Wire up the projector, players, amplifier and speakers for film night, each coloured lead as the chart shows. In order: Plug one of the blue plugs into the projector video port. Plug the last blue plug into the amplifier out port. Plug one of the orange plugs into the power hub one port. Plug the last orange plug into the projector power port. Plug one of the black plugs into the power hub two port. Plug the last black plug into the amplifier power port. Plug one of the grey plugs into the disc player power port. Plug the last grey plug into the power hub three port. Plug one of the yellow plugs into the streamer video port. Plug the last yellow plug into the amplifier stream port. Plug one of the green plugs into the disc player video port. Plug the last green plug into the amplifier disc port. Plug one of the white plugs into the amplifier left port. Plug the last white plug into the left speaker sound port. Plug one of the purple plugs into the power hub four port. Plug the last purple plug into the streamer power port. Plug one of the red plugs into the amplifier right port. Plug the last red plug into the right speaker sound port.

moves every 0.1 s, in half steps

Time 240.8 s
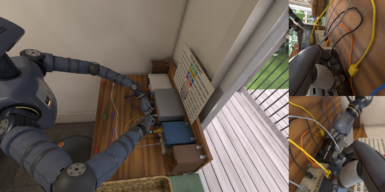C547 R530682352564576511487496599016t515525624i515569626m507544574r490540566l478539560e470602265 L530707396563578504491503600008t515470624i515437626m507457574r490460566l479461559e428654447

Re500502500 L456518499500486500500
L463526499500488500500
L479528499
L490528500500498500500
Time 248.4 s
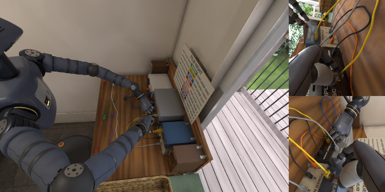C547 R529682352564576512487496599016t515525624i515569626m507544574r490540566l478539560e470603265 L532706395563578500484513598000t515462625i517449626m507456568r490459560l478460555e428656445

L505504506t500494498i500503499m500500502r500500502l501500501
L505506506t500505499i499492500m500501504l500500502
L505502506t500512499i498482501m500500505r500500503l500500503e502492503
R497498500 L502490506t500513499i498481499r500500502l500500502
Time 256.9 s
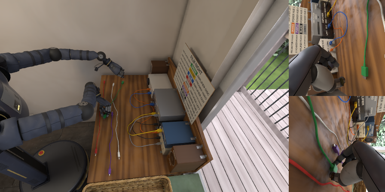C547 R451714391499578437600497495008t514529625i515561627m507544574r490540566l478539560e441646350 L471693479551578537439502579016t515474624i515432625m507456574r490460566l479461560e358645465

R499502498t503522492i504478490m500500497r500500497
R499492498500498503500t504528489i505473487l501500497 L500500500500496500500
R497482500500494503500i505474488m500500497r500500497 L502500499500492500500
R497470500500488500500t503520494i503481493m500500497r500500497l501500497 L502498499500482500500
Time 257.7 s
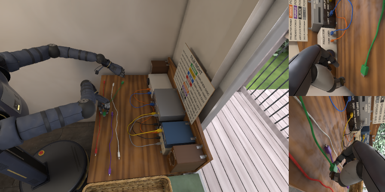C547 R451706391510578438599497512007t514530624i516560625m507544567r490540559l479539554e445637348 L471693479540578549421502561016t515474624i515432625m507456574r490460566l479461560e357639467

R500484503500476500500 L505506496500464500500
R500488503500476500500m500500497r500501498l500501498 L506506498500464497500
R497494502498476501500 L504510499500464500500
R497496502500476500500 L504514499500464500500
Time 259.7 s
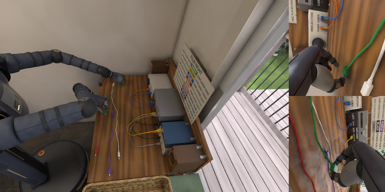C547 R451703393532578446588497548007t514530624i516560625m507545563r490542556l478541551e449630343 L471711478526577558408502538016t515475624i515432625m507456574r490460566l479461560e361647462

L499524496
L499514498
L500506500
hold
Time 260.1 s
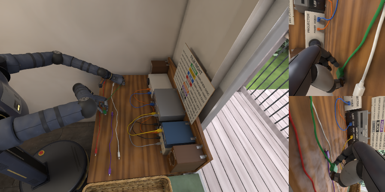C547 R451703392532578446588497548007t514530624i516560625m507545563r490542556l478541551e449630343 L471714477526577558408502539017t514475624i515432625m507456574r490460566l479461560e362649461

hold
Lt502496500i500504500
Lt501495500i500505500
Li500505500
Lt502495500i501505500
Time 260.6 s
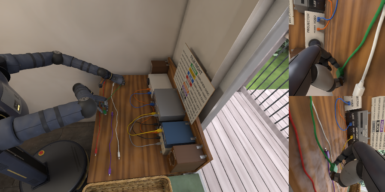C547 R451703393532578446588497548007t514530624i516560625m507545563r490542556l478541551e449630344 L471714477526577558408502539012t513473624i515435626m507456574r490460566l479461560e362649461

Lt502495500i501506500
Lt502495500i501506500
Lt502497500i501507500
Lt502490497i502511496m500500499r500500499l500500499
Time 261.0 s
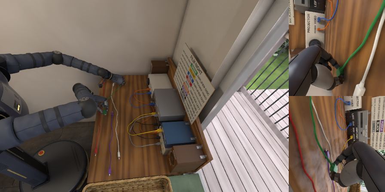C547 R451703393532578446588497548007t514530624i516560625m507545563r490542556l478541551e449630343 L471714477527577557408503539008t514470625i515438627m507456574r490460566l479461560e362649461

Lt503480493i504520491m500500497r500500497l500500497
Lt504472489i505527487l501500497
Lm500500497r500500497
L497504500t503474490m500500497r500500497l501499498
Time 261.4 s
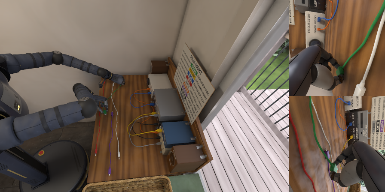C547 R451703393532578446588497548007t514530624i516560625m507545563r490542556l478541551e449630343 L471714477527577557408503539005t514468624i516439625m507456571r490460563l479461557e362649461

Lm500500497l500500498
Lm500500497r500500497l500500498
Lm500500497l500500498
Lt504475490m500500497r500499497l500499498
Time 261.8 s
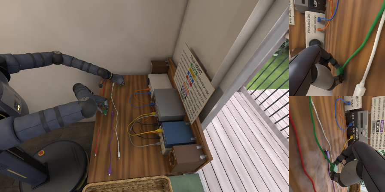C547 R451703393532578446588497548007t514530624i516560625m507545563r490542556l478541551e449630343 L471714477527577557408503539005t514468624i516439625m507456567r490460560l479461554e362649461

hold
R500498500 Lm500500497r500499498l500499498
R500484500 L497496500
R501466502500498500500 L497484500
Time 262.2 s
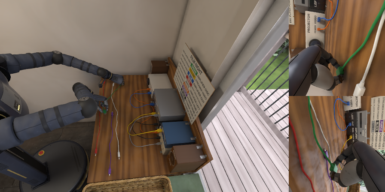C547 R451701393532578446588497548007t514530624i516560625m507545563r490542556l478541551e449630343 L471713477526578557408502539005t514468624i517439625m507456563r490459557l478459552e361649461

R500436503500492500500e508452494 L497464500500504500500t504478492i503524490m500499499r499499499l500499499
R498410507500482500500e510432484 L497448500500506500500t504486496i502516495e491462517
R496396511500474500500e511424476 L495442497500510500500t503489497i498513496r500499499e489456519
R497394515500468500500e510424471 L495442494500512500500t505489497i495513495r500498499e487456518
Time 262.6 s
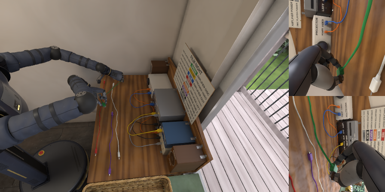C547 R451682395540578451580497560007t514530624i516560626m507545563r490542556l478541551e451617340 L470703476530577556410503544007t514468624i517439626m507455563r490458556l478458551e359642465

R498396520500464500500e505428471 L494450492500514500500i499513495
R500400526499462498500e502434470 L492456493500514500500
R499406531499462498500e502442468 L491462492500514500500
R499414534500462500500e499450470 L491466492500516500500
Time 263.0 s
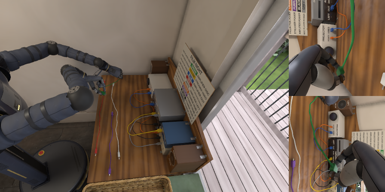C547 R451661401552577464560497580007t514530624i516560626m507545563r490542556l478541551e452603333 L469694475536577553416503553007t516469624i515439625m507455563r490457556l478458551e356635468

R500424538500462500500e499458473 L491472489499516498500
R500432541502462499500 L490478487499514498500
R501442543502462499500 L487486487500514500500
R501450543500462500500t501516495i503485494r500501500 L487490487500514500500t500488496
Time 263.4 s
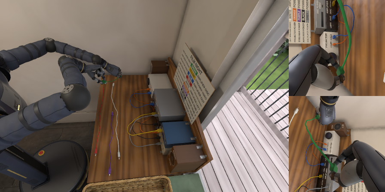C547 R451647411561577480535497594007t514530624i516560625m507545563r490542556l478541551e452595328 L466689472542577548422503562007t516469624i515439625m507455563r490457556l478458551e353631470

R502462544500462500500t501519494i503482493 L487494487500514500500
R500470546502462499500t502521493i504480492 L486500486500514500500
R502482544502462499500t503524492i504478491 L484506487500514500500
R502492544501462502500t504526490i504475489e507508492 L484510487500516500500
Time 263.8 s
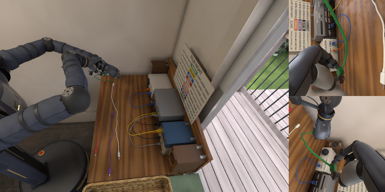C547 R452641421564577498507497600004t510533623i524558626m507545563r490543556l478541551e453595326 L464690469547577544429503570007t516469624i515439625m507455563r490457556l478458551e350631471

R504506543501462502500t506526490i499475488e508514494 L484514487500516500500
R501516540500462500500t510524491i497475488 L483520488500514500500
R501528537500462500500t512525490 L483524488500514500500
R503538536502462499500 L483526488500514500500t500487496i502512496
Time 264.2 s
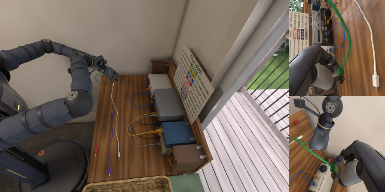C547 R452645431562577516479497598006t511531624i517559625m507545563r490543556l478541551e455599325 L460694466552577538437503578007t516469624i515439625m507455563r490457556l478458551e346635472

R504554530502462499500 L481530489500514500500
R503564526502462499500 L481532492500514500500
R502578522501462502500e510544497 L481536492499516498500
R502588516501464502500 L482538494499514498500
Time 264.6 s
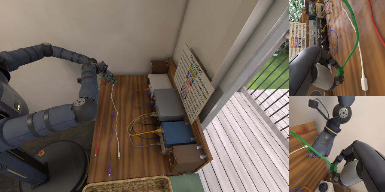C547 R453660437555577533453497588006t513531624i517559625m507545563r490543556l478541551e457609325 L456701464556576532446504584007t515469624i516439625m507455563r490457556l478458551e343642472

R503588510500476500500 L483536495500510500500
R501580504500488500500t507520494i502482493r500500499l500501500 L488528497e492510499
R497560502t506513497i500489496 L490520497
R498536501 L494512499
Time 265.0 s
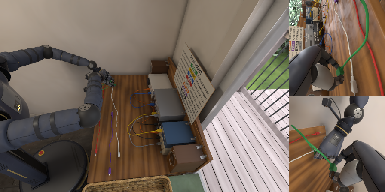C547 R453676439553576537445497584007t516530624i517560626m507545563r490543556l478542551e458619325 L454707463557576531449504586007t515469624i516439625m507455563r490457556l478458551e341645471

R500516500 L496506498
Rt501513496
hold
hold
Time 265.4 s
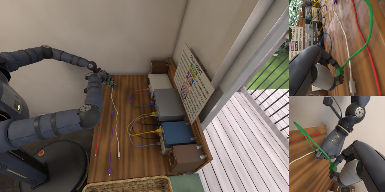C547 R453677438553576537446497584007t517531624i515560626m507545563r490543556l478542551e458621326 L454707463557576531449504586007t515469624i516439625m507455563r490457556l478458551e341646471

hold
B500500499
Lt500487497 B500500492
Rt500513496i502487496 B500500477
B500500460
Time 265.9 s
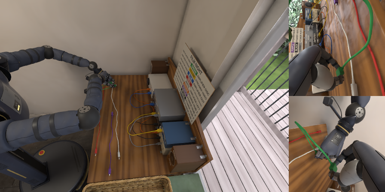C547 R455677436554576536448497585007t517531624i515560626m507545563r490543556l478542551e458620322 L457707460558576529451504587007t514469624i516439625m507455563r490457556l478458551e344646471

R503498495 L503500495 B500500447
B500500438
Rt499512497 L503500498 B500500431
R499500498 L502498499 B500500429
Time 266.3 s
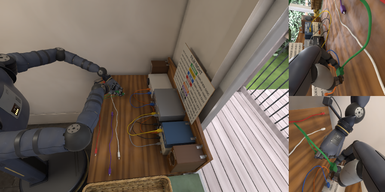C547 R471677412559576526464497593007t516531624i515561626m507545563r490543556l478542551e453620301 L477708436562576518467504594007t513469624i516439625m507455563r490457556l478458551e368646467

B500500432
L499498498502500499500 B500500438
Rt502513496 L498500501 B501500448
B501500461
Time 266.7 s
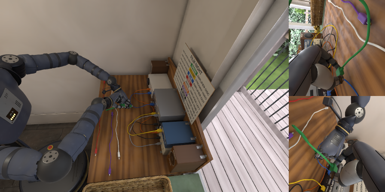C547 R482677385563576514482496598007t514530624i516560626m507545563r490543556l478542551e444620279 L493707407565576507486503599007t513469624i516439625m507455563r490457556l478458551e392646459

R498500504 L498500504 B500500476
L498500504 B502500491
R497498505 L497498505 B512500500
B527500501
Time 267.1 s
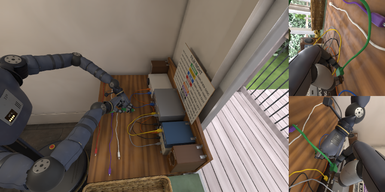C547 R485676380564576512486496599007t514530624i515560626m507545563r490543556l478542551e443621275 L497707402565576505489503599007t513469624i516439625m507455563r490457556l478458551e398646457

B542500498
B551500497
B552500497
B546500498
